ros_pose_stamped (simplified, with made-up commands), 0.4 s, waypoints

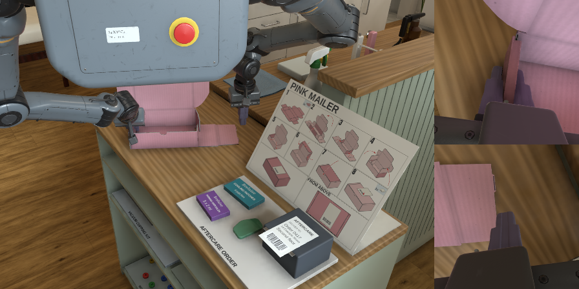R 460 -284 61, 10 -1 -99, 4 -100 2, 0. L 524 82 28, 65 -5 -76, -8 -100 0, 13. Base. Camera -750 -5 801, 82 -13 -56, -15 -99 1
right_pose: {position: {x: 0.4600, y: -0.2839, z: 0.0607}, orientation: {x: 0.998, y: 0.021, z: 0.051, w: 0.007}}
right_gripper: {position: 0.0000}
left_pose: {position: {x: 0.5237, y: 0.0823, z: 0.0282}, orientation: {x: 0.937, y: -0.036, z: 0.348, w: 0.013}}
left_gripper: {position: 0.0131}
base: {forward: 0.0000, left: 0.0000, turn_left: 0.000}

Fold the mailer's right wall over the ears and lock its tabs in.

right_pose: {position: {x: 0.4642, y: -0.2834, z: 0.0213}, orientation: {x: 0.998, y: -0.040, z: 0.052, w: 0.003}}
left_pose: {position: {x: 0.5218, y: 0.0817, z: 0.0189}, orientation: {x: 0.934, y: -0.038, z: 0.354, w: 0.014}}
left_gripper: {position: 0.0038}
base: {forward: 0.0000, left: -0.0001, turn_left: 0.000}
